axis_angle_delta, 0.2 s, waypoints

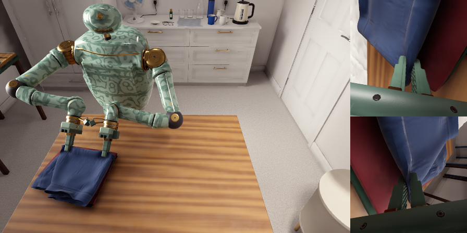R 503 -94 68, 74 2 -68, 68 1 74, 8. L 498 90 66, 73 0 -68, -68 -4 -73, 10. Base. Camera 1104 541 866, -75 -15 -64, -20 98 0

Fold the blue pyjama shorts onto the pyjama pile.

right position: -0.4 0.0 -0.3; rotation: -0.23 -0.96 0.13 0.2; gripper: 0.5
left position: -0.4 0.0 -0.3; rotation: 0.99 -0.14 -0.07 0.1; gripper: 0.5
base: 0.0 0.0 0.0
